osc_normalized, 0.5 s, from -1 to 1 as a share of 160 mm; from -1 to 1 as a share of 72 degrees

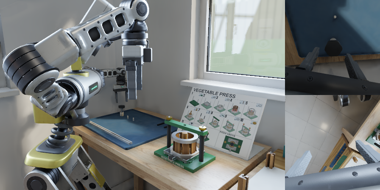R 330 -301 404, 0 0 -100, 0 100 0, 110. L 82 700 117, 1 -1 -100, -86 -50 0, 64. Base. Camera 421 -934 535, -11 97 -22, 99 11 -2

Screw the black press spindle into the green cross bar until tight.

[0.000, 0.000, 0.000, 0.000, 0.000, 0.000, -1.00, -0.003, -0.005, -0.062, -0.004, 0.000, 0.011, -0.16, 0.000, 0.000, 0.000]
